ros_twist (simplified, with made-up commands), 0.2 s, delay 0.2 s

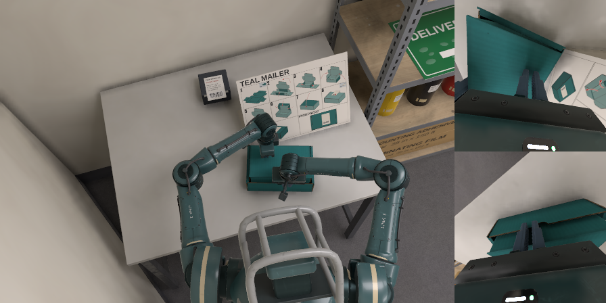R 434 -3 887, 10 1 -99, -3 100 1, 9. L 545 79 905, 1 -1 -100, 98 19 1, 9. Base. Camera -157 45 2324, 44 11 -89, 9 -99 -8

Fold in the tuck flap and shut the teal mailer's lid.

right_twist: {linear: {x: -0.043, y: 0.000, z: 0.086}, angular: {x: 0.00, y: 0.00, z: 0.00}}
right_gripper: {position: 0.009}
left_twist: {linear: {x: -0.007, y: 0.001, z: -0.018}, angular: {x: 0.00, y: 0.00, z: 0.00}}
left_gripper: {position: 0.009}
cmd_vel: {linear: {x: 0.000, y: 0.000}, angular: {z: 0.00}}
